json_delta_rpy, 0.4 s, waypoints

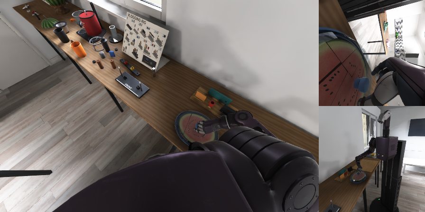R 237 -300 94, 59 18 -79, -28 96 0, 38, tips 13 4 105, 13 75 106, 5 36 62, -8 34 54, -18 32 49. Base. Head -19 61. Camera 111 -25 692, 46 -16 -88, -33 -95 0

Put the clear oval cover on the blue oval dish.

{"arm": {"position": {"x": -24.4, "y": -30.2, "z": 75.2}, "grip": 0.54, "thumb": {"thumb_x": 0.3, "thumb_y": -3.6, "thumb_z": -0.1}, "index": {"index_x": 0.1, "index_y": 3.1, "index_z": -0.1}, "middle": {"middle_x": 0.0, "middle_y": 0.4, "middle_z": -0.4}, "ring": {"ring_x": 0.0, "ring_y": 0.1, "ring_z": 1.1}, "little": {"little_x": 0.0, "little_y": 1.0, "little_z": 0.9}}, "base": {"forward": -0.1, "left": -0.1, "turn_left": 0.0}, "head": {"pan": 0.0, "tilt": -0.1}}
